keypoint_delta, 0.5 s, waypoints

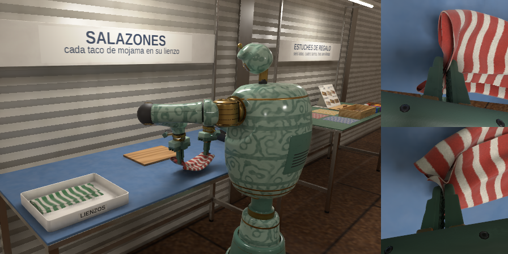R 100 561 1687, -7 99 -7, -70 -10 -71, 4. L -38 561 1544, 7 99 8, 69 -10 72, 7. Base. Camera 643, 1 24 97, 100 -2 0

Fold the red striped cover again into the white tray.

R518460496497500496503500504 L516460500497500496503500504 B500500500
